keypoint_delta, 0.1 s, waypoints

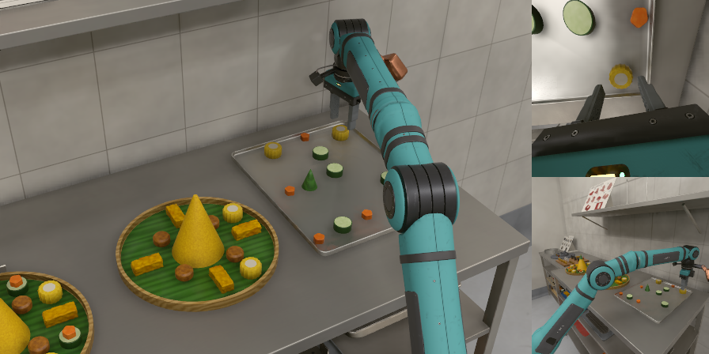R 206 966 1592, 0 100 0, -59 0 81, 54. Base. Camera 1023, 1 58 81, 100 -2 0

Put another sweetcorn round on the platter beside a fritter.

R500500500500500500500500500 B500500500
